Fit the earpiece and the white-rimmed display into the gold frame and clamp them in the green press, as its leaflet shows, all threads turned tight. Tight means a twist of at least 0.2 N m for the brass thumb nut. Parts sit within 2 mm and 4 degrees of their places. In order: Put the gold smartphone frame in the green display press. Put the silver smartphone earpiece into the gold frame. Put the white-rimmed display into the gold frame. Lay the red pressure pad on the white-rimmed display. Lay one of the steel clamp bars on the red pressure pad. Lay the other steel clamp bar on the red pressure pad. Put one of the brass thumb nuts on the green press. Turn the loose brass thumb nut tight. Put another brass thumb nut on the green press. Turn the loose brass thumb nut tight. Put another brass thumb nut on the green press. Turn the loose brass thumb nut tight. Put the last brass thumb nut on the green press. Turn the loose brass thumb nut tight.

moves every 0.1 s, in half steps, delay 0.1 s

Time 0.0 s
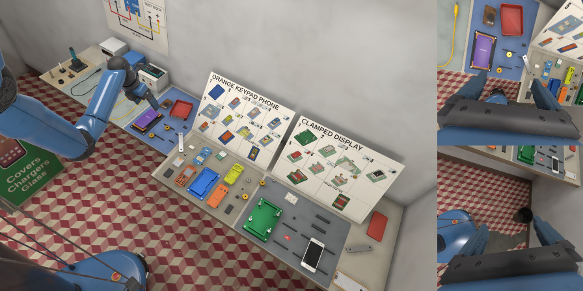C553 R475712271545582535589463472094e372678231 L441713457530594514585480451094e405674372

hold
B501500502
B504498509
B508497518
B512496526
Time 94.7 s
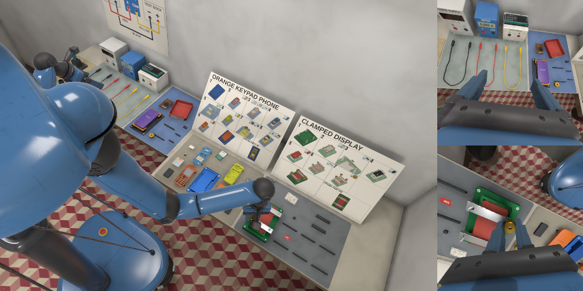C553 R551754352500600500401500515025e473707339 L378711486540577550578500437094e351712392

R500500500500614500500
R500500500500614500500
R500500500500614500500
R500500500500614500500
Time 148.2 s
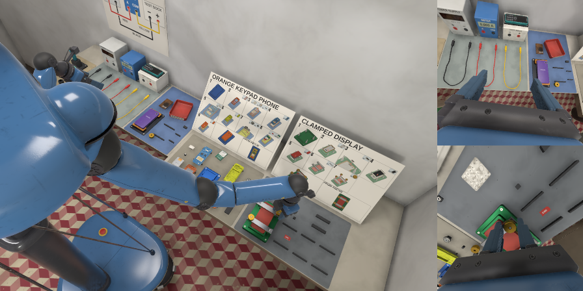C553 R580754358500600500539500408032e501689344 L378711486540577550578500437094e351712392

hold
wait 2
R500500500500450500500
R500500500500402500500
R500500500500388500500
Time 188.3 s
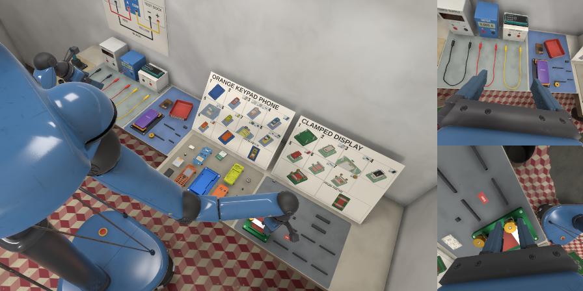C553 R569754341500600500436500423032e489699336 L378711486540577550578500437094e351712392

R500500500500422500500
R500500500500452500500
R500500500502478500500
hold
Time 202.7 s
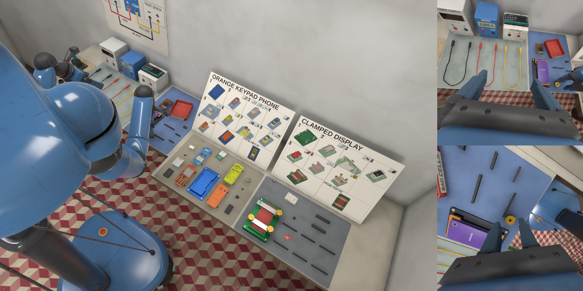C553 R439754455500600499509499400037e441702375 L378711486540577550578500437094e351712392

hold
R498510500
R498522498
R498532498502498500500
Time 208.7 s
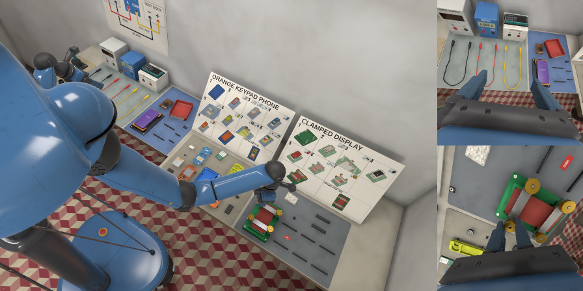C553 R562753369500600500507500400025e486700347 L378711486540577550578500437094e351712392

R500504500500592500500
R500504500500610500500
R500504500500614500500
R500504500500614500500
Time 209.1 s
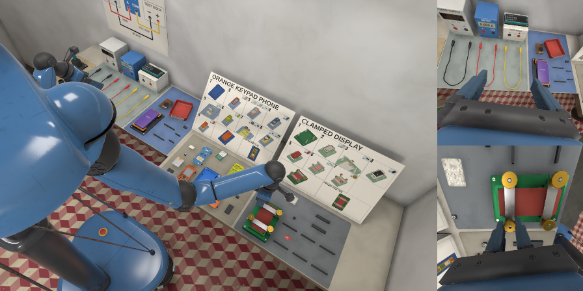C553 R562753369500600500442500418025e486700347 L378711486541577550578500437094e351712392

R500504500500616500500
R500504500500616500500
R500504500500614500500
R500504500500614500500
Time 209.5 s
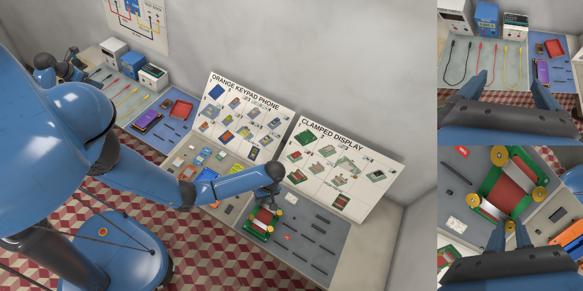C553 R562753369500600500400500492025e486700347 L378711486541577550578500437094e351712392

R500504500500614500500
R500504500500616500500
R500504500500616500500
R500504500500614500500
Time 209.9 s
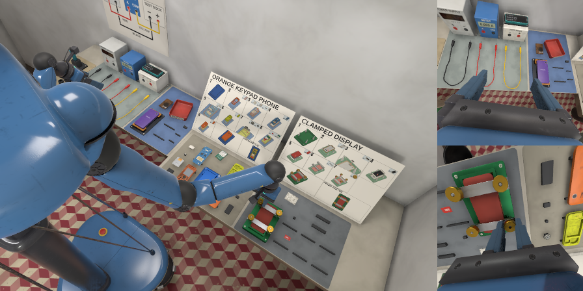C553 R562753369500600500431500572025e486700347 L378711486541577550578500437094e351712392

R500504500500614500500
R500504500500616500500
R500504500500616500500
R500504500500614500500
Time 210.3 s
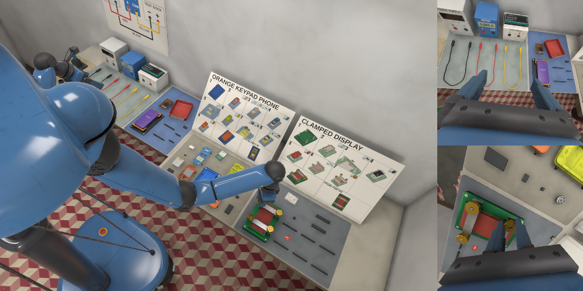C553 R562753369500600500511500599025e486700347 L378711486541577550578500437094e351712392

R500504500500614500500
R500504500500614500500
R500504500500614500500
R500504500500616500500
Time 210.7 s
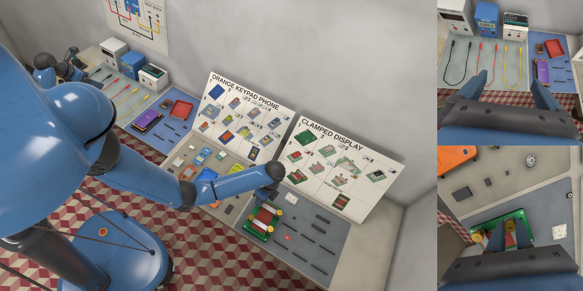C553 R562753369500600500583500555025e486700347 L378711486541577550578500437094e351712392

R500504500500616500500
R500504500500614500500
R500504500500614500500
R500504500500616500500
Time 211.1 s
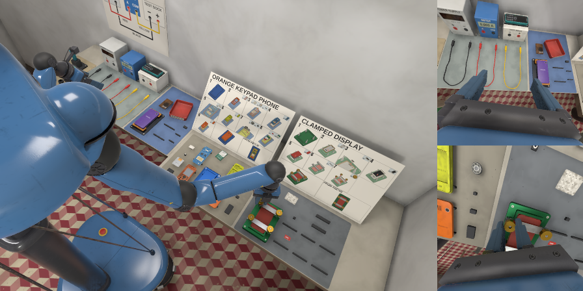C553 R562753369500600500596500471025e486700347 L378711486541577550578500437094e351712392

R500504500500610500510
R500504500500582500508
R500504500500548500500
R500504500500522500500
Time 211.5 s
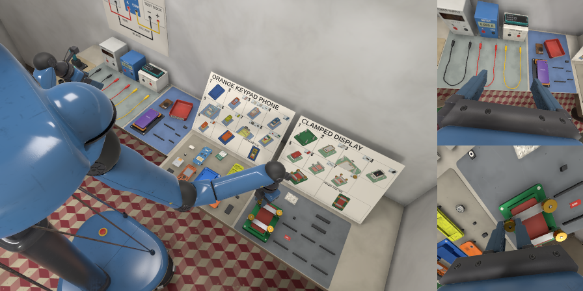C553 R562753369500600500555500416031e486700346 L378711486541577550578500437094e351712392

R500500500
hold
hold
hold
hold
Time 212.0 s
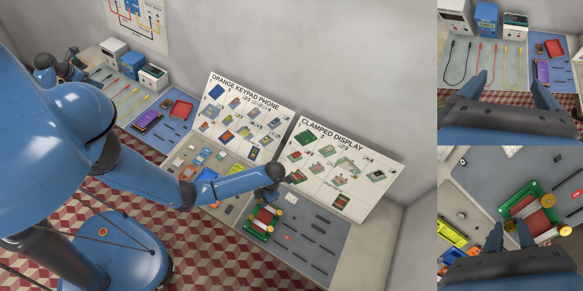C553 R562753369500600500550500413033e486700346 L378711486540577550578500437094e351712392

R500500500500452500500
R500500500500404500500
R500500500500388500500
R500498500500386500500
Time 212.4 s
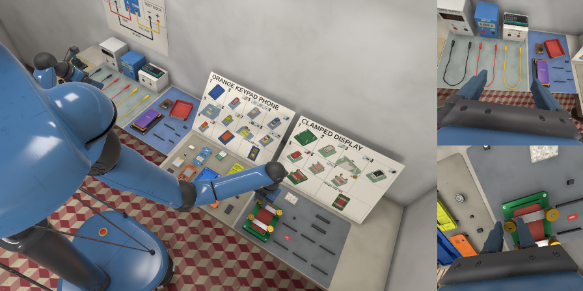C553 R562754369500600500589500455033e486700346 L378711486540577550578500437094e351712392

R500498500500386500500
R500500500500388500500
R500500500500388500500
R500500500500386500500
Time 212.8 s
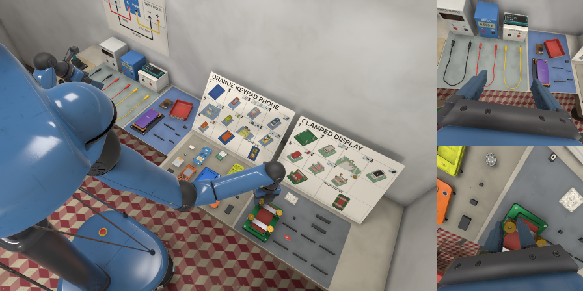C553 R562753369500600500592500540033e486700347 L378711486540577550578500437094e351712392

R500500500500386500500
R500500500500388500500
R500500498500388500500
R500500498500386500500
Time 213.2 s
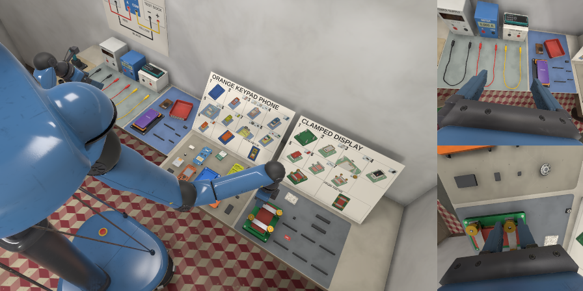C553 R562754369500600500528500596033e486700347 L378711486540577550578500437094e351712392

R500500500500388500500
R500500500500388500500
R500498500500388500500
R500498500498386500500
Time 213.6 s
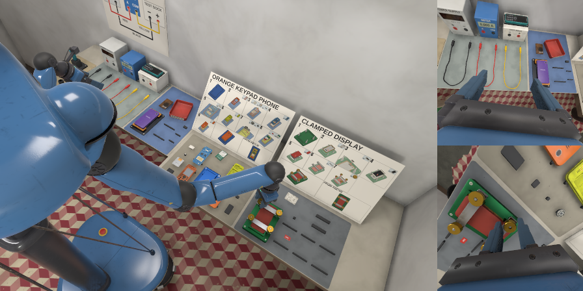C553 R562754369500600500445500583033e485700346 L378711486540577550578500437094e351712392

R500500500498386500500
R498500500500388500500
R500500500500388500500
R500500500500386500500
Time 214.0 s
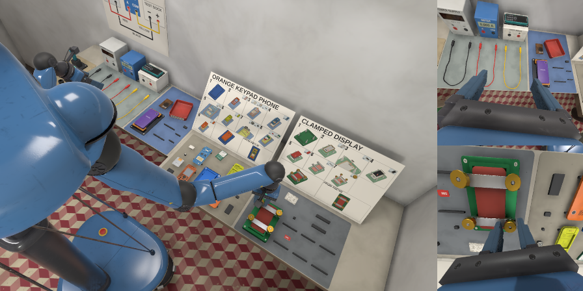C553 R562754369500600500401500511033e485700347 L378711486540577550578500437094e351712392

R500500500500386500500
R500500500500388500500
R500500500500388500500
R500498500500386500500
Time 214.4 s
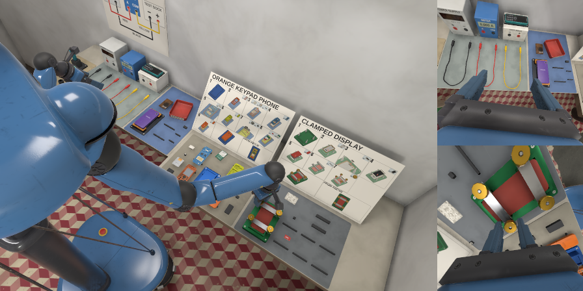C553 R562754369500600500428500430033e486700347 L378711486540577550578500437094e351712392

R500498500500386500500
R500500500500392500480
R500500500500422500500
R500500500500454500500
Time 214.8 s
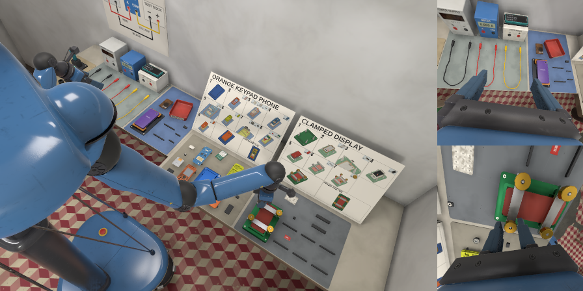C553 R562754369500600500496500400033e486700347 L378711486540577550578500437094e351712392

R500500500500478500500
hold
hold
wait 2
R498500500500548500500
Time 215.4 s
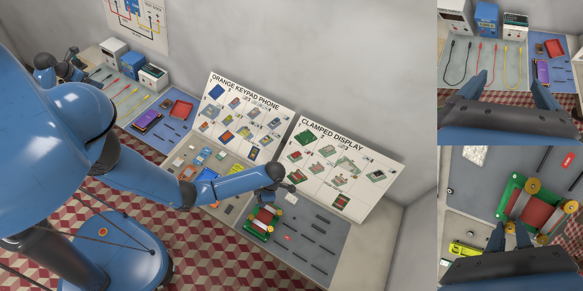C553 R562754369500600500506500400025e486700347 L378711486540577550578500437094e351712392

R498500500500598500500
R498500500500612500500
R500500500500612500500
R500500500500614500500
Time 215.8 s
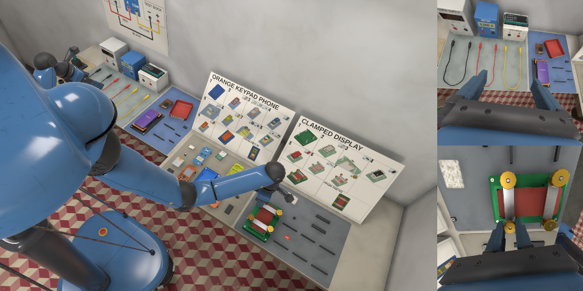C553 R562754369500600500441500420025e486700347 L378711486540577550578500437094e351712392

R500500500500614500500
R500500502500612500500
R500500502500612498500
R500500502500614498500
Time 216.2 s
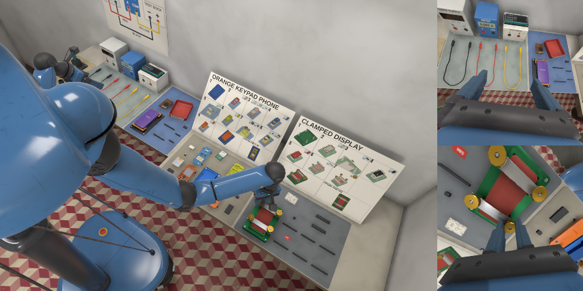C553 R562754369500600500400500494025e485700347 L378711486540577550578500437094e351712392

R500500502500614500500
R500500502500614500500
R500500500500612500500
R500500500500612498500
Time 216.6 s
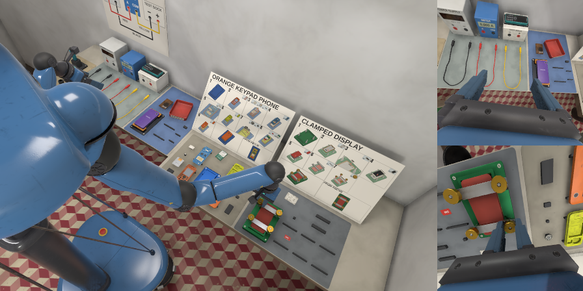C553 R562754369500600500432500573025e486700347 L378711486540577550578500437094e351712392

R500500500500614498500
R500500502500614500500
R500500500500612500500
R500500500500612500500
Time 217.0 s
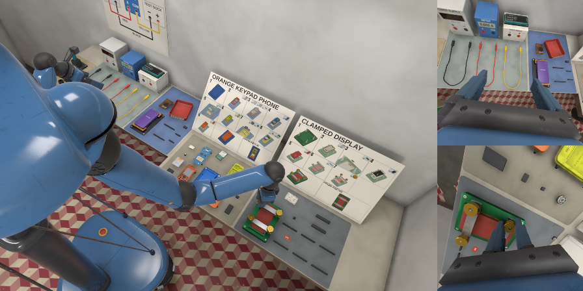C553 R562754369500600500513500599025e486700347 L378711486540577550578500437094e351712392

R500500500500614500500
R500500500500614500500
R500500500500612500500
R500500500500612498500
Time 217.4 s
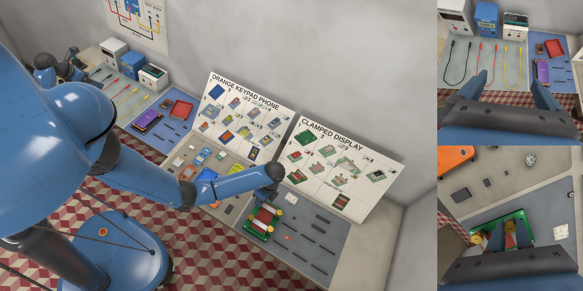C553 R562754369499600500584501554025e486700347 L378711486540577550578500437094e351712392

R500500500500612500500
R500500500500614500500
R500500500500614500500
R500500500500612500500
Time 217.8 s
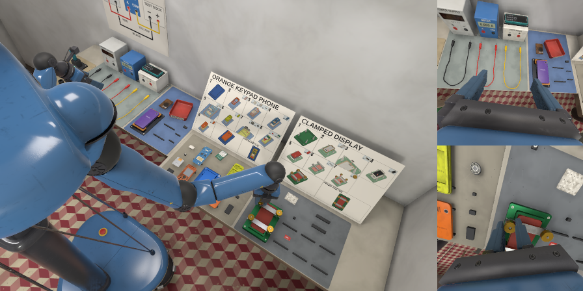C553 R562754369500600500595500470025e486700347 L378711486540577550578500437094e351712392

R500500500500608500510
R500500500500580500507
R500498500500546500500
R500498500500522500500
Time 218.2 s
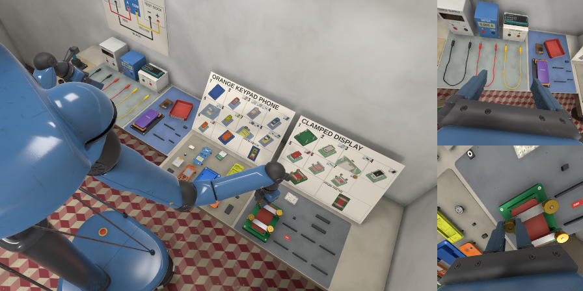C553 R562754369500600500554500416035e486700347 L378711486540577550578500437094e351712392

hold
hold
hold
hold
R500500500500450500500
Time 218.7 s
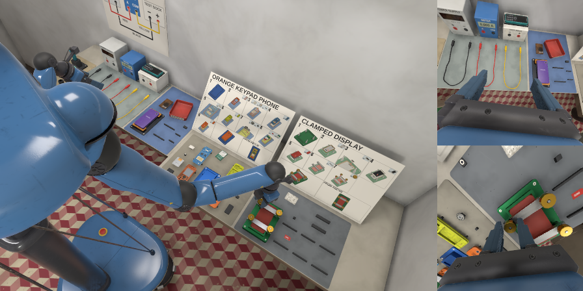C553 R562754369500600500549501413032e486700347 L378711486540577550578500437094e351712392

R500500500500402500500
R498500500500388500500
R498500500500388500500
R500500498500388500500
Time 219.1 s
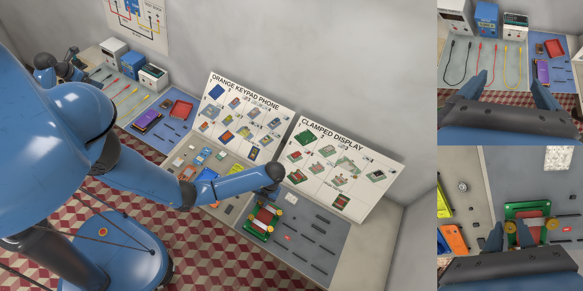C553 R562754369500600500597500476032e486700347 L378711486540577550578500437094e351712392

R500498498500386500500
R500498500500386500500
R500500500500388500500
R500500500500388500500
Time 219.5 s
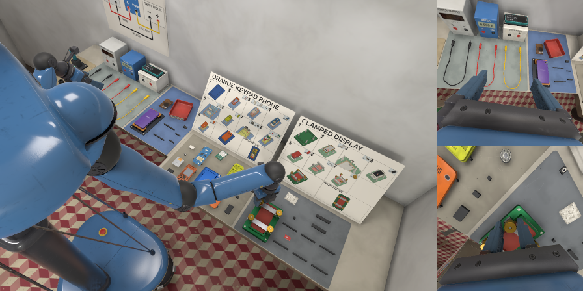C553 R562754369500600500581500559032e486700347 L378711486540577550578500437094e351712392

R500500500500386500500
R500500500500386500500
R500500500500388500500
R500498500500388500500
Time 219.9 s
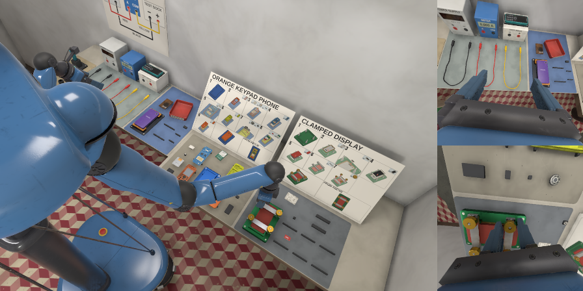C553 R562754369500600500507500600032e485700347 L378711486540577550578500437094e351712392

R500498500500386500500
R500500500500386500500
R500500500500386500500
R500500500498388500500
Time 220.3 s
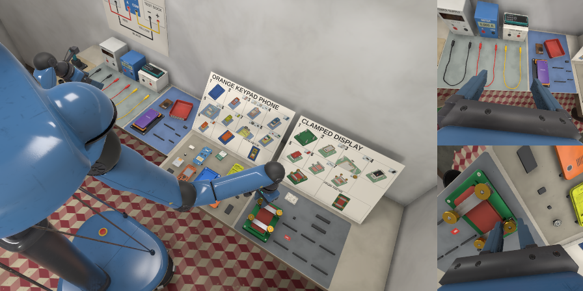C553 R562754369500600500427500568032e485700346 L378711486540577550578500437094e351712392

R500500500498388500500
R500498500500386500500
R500498498500386500500
R500500498500388500500
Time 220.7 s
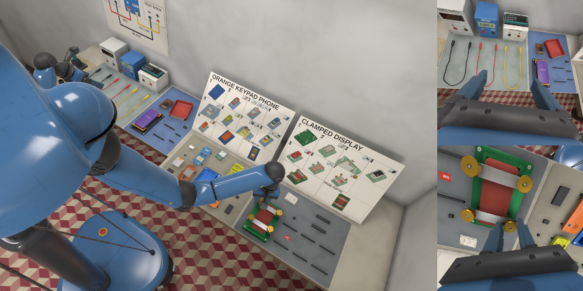C553 R562754369500600500401500488032e485700347 L378711487540577550578500437094e351712392

R500500500500388500500
R500500500500386500500
R500500500500386500500
R500498500500388500500
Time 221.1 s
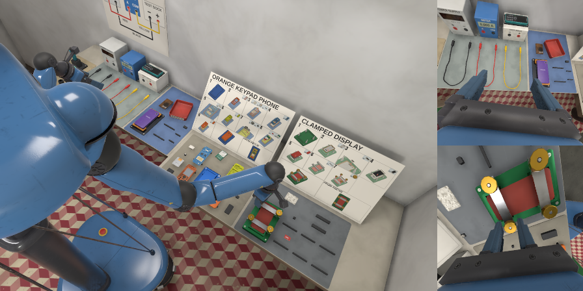C553 R562754369500600500446500416032e486700346 L378711486540577550578500437094e351712392

R500498500500394500481
R498500500500420500500
R498500500500452500500
R500500500500478500500
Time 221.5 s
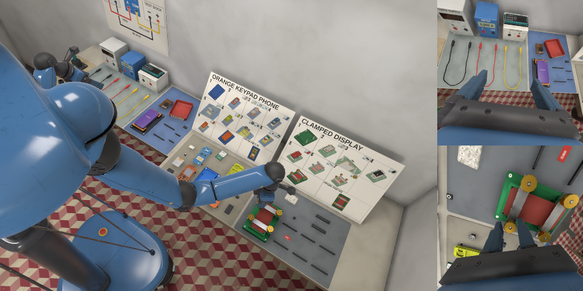C553 R562754369500600500504500400029e485700347 L378711486540577550578500437094e351712392

hold
hold
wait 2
R500500500500550500500
R500500500500598500500
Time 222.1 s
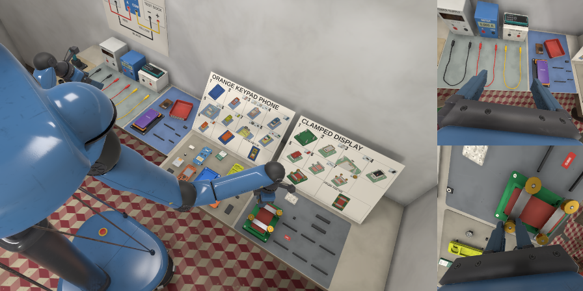C553 R562754369500600500501500400025e486700347 L378711486540577550578500437094e351712392

R500500500500612500500
R500500500500612500500
R500500500500612500500
R500500500500614500500
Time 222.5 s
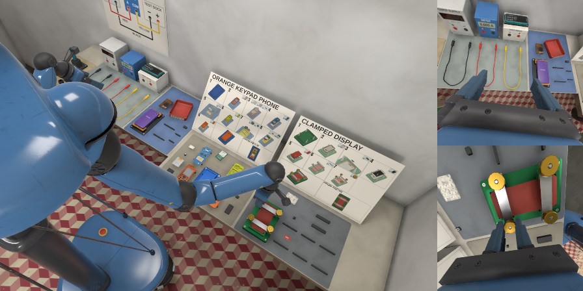C553 R562754369500600500425500434025e486700347 L378711486540577550578500437094e351712392

R500500500500614500500
R500500500500612500500
R500500500500612500500
R500500500500614500500
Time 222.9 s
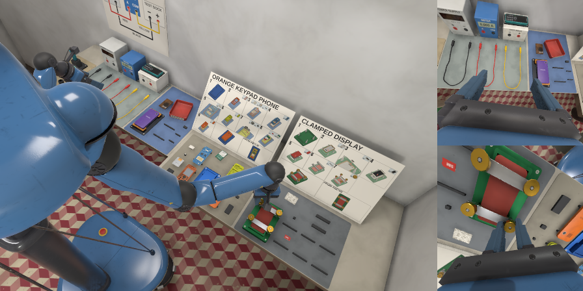C553 R562754369500600500401500515025e486700347 L378711486540577550578500437094e351712392

R500500500500614500500
R500500500500612500500
R500500500500612500500
R500500500500614500500
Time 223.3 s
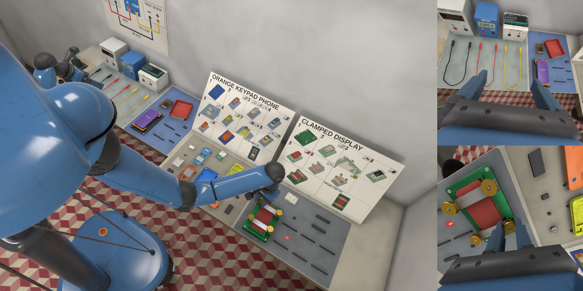C553 R562754369500600500449500586025e486700347 L378711486540577550578500437094e351712392

R500500500500614500500
R500500500500614500500
R500500500500614500500
R500500500500612500500
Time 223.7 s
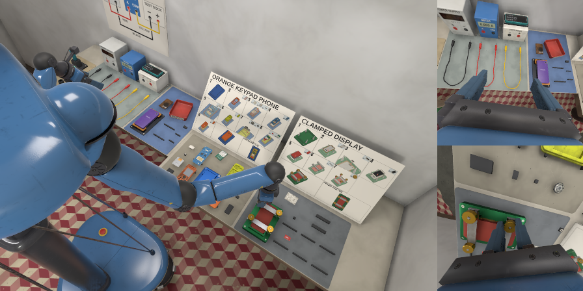C553 R562754369500600500534500594025e486700346 L378711486540577550578500437094e351712392

R500500500500612500500
R500500500500614500500
R500500500500614500500
R500500500500614500500
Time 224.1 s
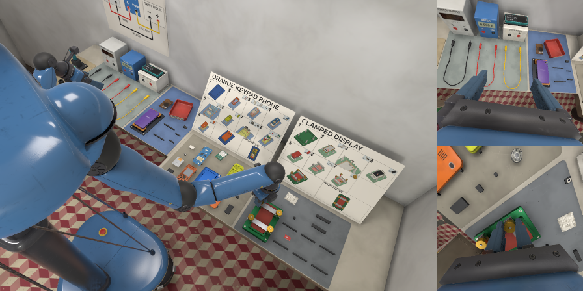C553 R562754369500600500594500534025e486700346 L378711486540577550578500437094e351712392

R500500500500612500500
R500500502500612500500
R500500502500614500500
R500500500500608500510
